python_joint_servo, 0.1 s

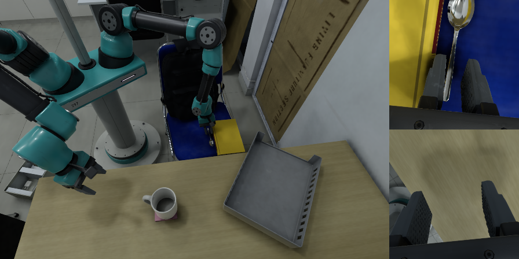R joints 0 34 115 -26 13 -16, 628 -254 890, 32 23 -92, 59 -80 1, 58. L joints 25 73 105 -1 -25 117, 538 362 491, 42 -12 -90, -54 -83 -14, 21. Camera 1015 -188 1509, -43 39 -81, 66 75 1
right.servo_j([0.000, 0.599, 2.007, -0.448, 0.229, -0.275])
right.gripper.move(0.058)
left.servo_j([0.440, 1.268, 1.829, -0.018, -0.438, 2.034])
left.gripper.move(0.021)

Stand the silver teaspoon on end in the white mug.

left.servo_j([0.443, 1.277, 1.820, -0.021, -0.439, 2.035])
